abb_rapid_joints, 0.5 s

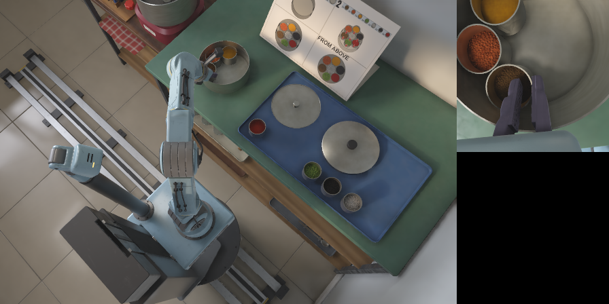R joints 6 8 52 104 -56 62 -133, 470 246 49, 55 -3 -83, -2 -100 2, 14. Torso joints 186. Base. Camera 54 -316 1166, 20 27 -94, 69 -73 -6
MoveAbsJ [6.3,8.1,51.6,103.7,-55.7,62.2,-133.2], vmax, fine, tool0;
g_MoveTo 14.0;
Set_torso [186.3];
Set_base [0.0,0.0,0.0];

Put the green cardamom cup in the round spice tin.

MoveAbsJ [11.4,2.7,50.0,98.5,-47.9,67.4,-146.1], vmax, fine, tool0;
Set_base [0.0,0.2,0.0];
